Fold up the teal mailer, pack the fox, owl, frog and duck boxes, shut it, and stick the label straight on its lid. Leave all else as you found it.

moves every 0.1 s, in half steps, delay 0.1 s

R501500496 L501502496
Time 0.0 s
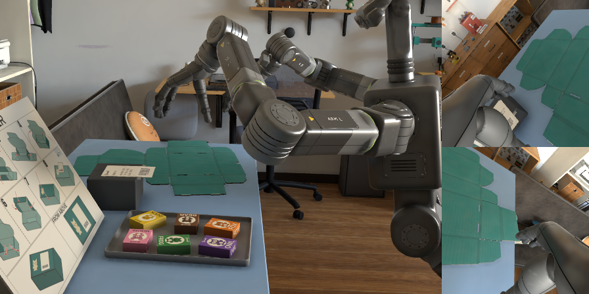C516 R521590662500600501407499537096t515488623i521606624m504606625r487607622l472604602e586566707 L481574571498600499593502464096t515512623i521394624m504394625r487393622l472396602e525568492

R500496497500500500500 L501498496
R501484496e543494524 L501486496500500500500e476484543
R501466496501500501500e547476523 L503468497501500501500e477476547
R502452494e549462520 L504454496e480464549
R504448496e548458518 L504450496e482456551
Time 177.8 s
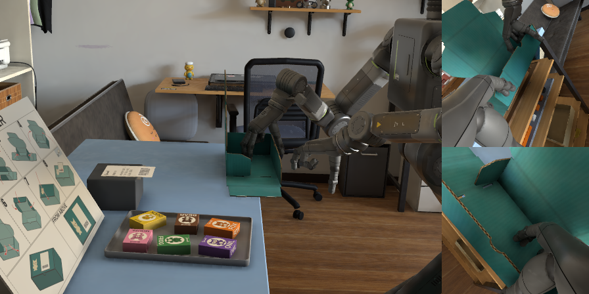C516 R536617638513599504405513471088t515495625i524599626m506597625r490541566l478539559e596602696 L562613577482596521563528428096t515512623i523394624m506394625r490460566l479461560e625553485

R497528500 L461528495503492503500
R499530499t501502501m500498501 L452530497501490501500
Rt501506501i500498500m500496501r500500498l501500498 L453516499497490497500
R500528500r500500497 L457502500494492492500
Rl501500497 L460496500492494491500
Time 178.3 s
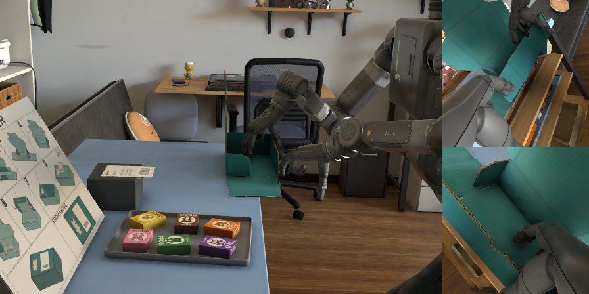C516 R536617638509600503405509470083t515497625i524597626m506594625r490541565l479539558e597603697 L555617577481596520568528432096t515512623i523394624m506394625r490460566l479461560e622560487

Rt500501500r500500497 L463494505491492489500
Rt499499500i500501500m500499501r500500497l500501498 L464492514489488488500e459532522
Rt499498500i500502500m500500501r500501498 L463490524488484487500e447540533
Rt500498500r500501500 L464490532488480484500m500499500e436548545
Rt500499500m500500501r500500501l500500501 L469488544486478482500e424554559
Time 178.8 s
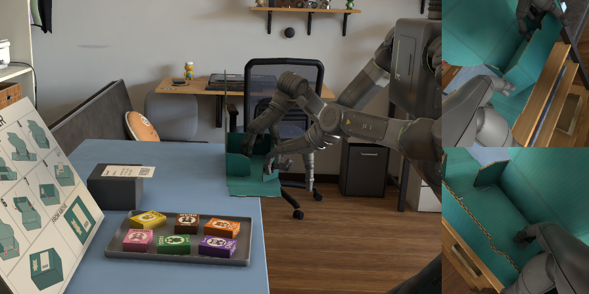C516 R536617638508600503405509470085t515495625i523597626m506594625r490541561l479540555e597603697 L547615581489599510577514438096t515512623i523394624m506395625r490460566l479461560e612567492

Rr500500502 L472486556487476481500
Rt500504501i500501500m500499501r500500501 L484486563487478481500
Rt500507501i500499500m500498501r500500499l500500499 L496490568487480481500
Rt500508501r500500497l500501498 L508492566490482484500
Rt500506501m500497501 L518494561494482489500i501498499
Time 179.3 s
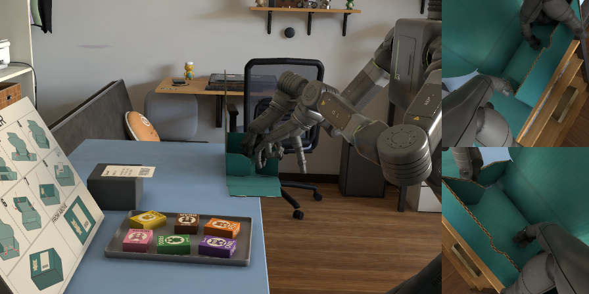C516 R536617638508600503405509470084t515497625i523596626m506594625r490541562l478540555e597603697 L544612596505600498588495453096t515512623i523395624m506394625r490460566l479461560e592579510

Rt500501500i500501500m500499500r500501498l501501498 L526498552498480493500
Rt500499500m500500501l501500500 L533500545500480497500i502500500
Rt500498500i500502500r500500501 L527502529499484499500i501502501
Rt500498500m500500501r500499502l500499502 Li501504501
Rt500498500m500501501r500499502l500499502 Li500505501
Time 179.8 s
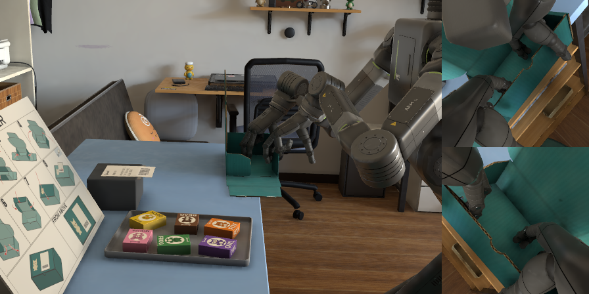C516 R536617638508600502405509470084t515496625i523596626m506594625r490541560l479541554e597603697 L551611607509600497594491468096t515512623i524393623m506394625r490460566l479461560e584586525

Ri500502500r500500502l500499502 L499504499501502499500i501507502
Rr500500502 Li500510503
Rt500505501i500501500m500499501 Li500511504
Rt500509502i500499500m500497501r500500499l500501499 Li500513504
Rr500500497l501501498 Li501511503
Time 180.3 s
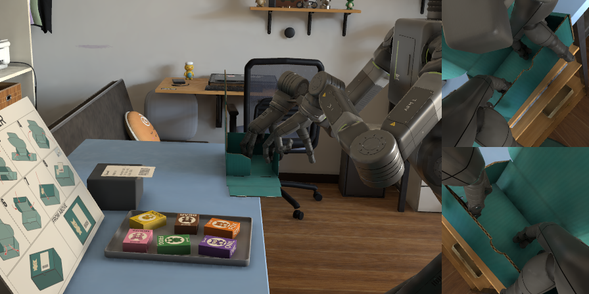C516 R536617638508600502405508470086t516494625i523596626m506594625r490541563l478539556e597603697 L551610607509600498595491469096t515512623i523396625m506394625r490460566l479461560e584586525

Rl501501498 Li501512502
Rt499505501r500500497l500501498 Li501511502
Rr499501498l500501498 Li501511502
Rt499504501m500498501
Ri501500500
Rt500503501l500499500
Rt500506501i500499500m500497501
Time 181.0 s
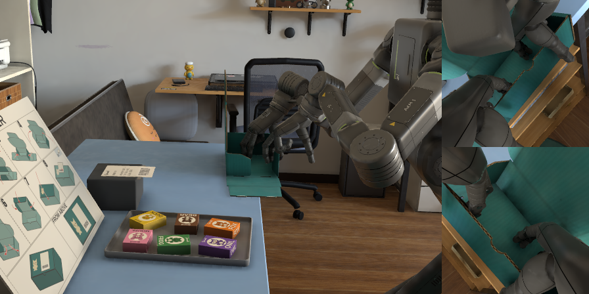C516 R536618638508600503405508470086t515495625i523597626m506594625r490542559l478541553e597603697 L551611607509600498595491469096t515512623i524399625m506394625r490460566l479461560e584586525

Rt500509501i500498500r500501499
Rm500496501l501501499
Rt499510502r500501498
Rt498504501l500501499 Li499509502
Rt499500500i500501500m500499500
